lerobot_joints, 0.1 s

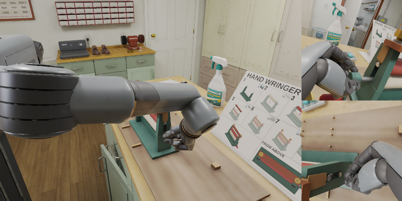R joints 81 64 -90 87 135 -58 41, 562 -132 102, -62 62 -48, 69 15 -70, 0, tips 17 41 123, 24 52 125, 6 49 124, -13 41 61. L joints -23 44 -7 133 50 -21 49, 492 198 104, 34 -81 -47, -94 -26 -23, 13, tips 17 -32 123, 25 -62 125, 6 -61 124, -13 -55 121. Torso joints 693. Base. Camera 409 -676 503, 16 89 -42, 98 -18 -2
{"right_j1.pos": 80.9, "right_j2.pos": 64.1, "right_j3.pos": -89.9, "right_j4.pos": 87.1, "right_j5.pos": 135.0, "right_j6.pos": -58.2, "right_j7.pos": 41.3, "right_grip.pos": 0, "right_thumb_x.pos": 16.9, "right_thumb_y.pos": 40.6, "right_thumb_z.pos": 123.2, "right_index_x.pos": 23.9, "right_index_y.pos": 51.9, "right_index_z.pos": 124.6, "right_middle_x.pos": 5.6, "right_middle_y.pos": 49.1, "right_middle_z.pos": 123.9, "right_ring_x.pos": -13.3, "right_ring_y.pos": 41.4, "right_ring_z.pos": 60.6, "left_j1.pos": -23.0, "left_j2.pos": 44.1, "left_j3.pos": -7.0, "left_j4.pos": 133.0, "left_j5.pos": 50.0, "left_j6.pos": -20.9, "left_j7.pos": 49.0, "left_grip.pos": 13, "left_thumb_x.pos": 17.5, "left_thumb_y.pos": -32.1, "left_thumb_z.pos": 123.3, "left_index_x.pos": 24.8, "left_index_y.pos": -62.0, "left_index_z.pos": 125.3, "left_middle_x.pos": 5.6, "left_middle_y.pos": -61.0, "left_middle_z.pos": 124.0, "left_ring_x.pos": -13.3, "left_ring_y.pos": -55.0, "left_ring_z.pos": 121.2, "t1.pos": 692.9, "forward.pos": 0.0, "left.pos": 0.0, "turn_left.pos": 0.0}

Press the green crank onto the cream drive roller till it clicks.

{"right_j1.pos": 80.9, "right_j2.pos": 64.1, "right_j3.pos": -89.9, "right_j4.pos": 87.2, "right_j5.pos": 135.0, "right_j6.pos": -58.2, "right_j7.pos": 41.3, "right_grip.pos": 0, "right_thumb_x.pos": 17.5, "right_thumb_y.pos": 43.4, "right_thumb_z.pos": 122.6, "right_index_x.pos": 23.9, "right_index_y.pos": 48.8, "right_index_z.pos": 123.6, "right_middle_x.pos": 5.6, "right_middle_y.pos": 49.4, "right_middle_z.pos": 123.6, "right_ring_x.pos": -13.3, "right_ring_y.pos": 41.4, "right_ring_z.pos": 60.7, "left_j1.pos": -22.6, "left_j2.pos": 46.4, "left_j3.pos": -7.6, "left_j4.pos": 132.1, "left_j5.pos": 52.9, "left_j6.pos": -18.6, "left_j7.pos": 47.4, "left_grip.pos": 0, "left_thumb_x.pos": 24.3, "left_thumb_y.pos": -70.6, "left_thumb_z.pos": 103.9, "left_index_x.pos": 22.8, "left_index_y.pos": -35.0, "left_index_z.pos": 113.2, "left_middle_x.pos": 5.6, "left_middle_y.pos": -48.7, "left_middle_z.pos": 118.1, "left_ring_x.pos": -12.9, "left_ring_y.pos": -55.8, "left_ring_z.pos": 121.2, "t1.pos": 692.9, "forward.pos": 0.0, "left.pos": 0.0, "turn_left.pos": 0.0}
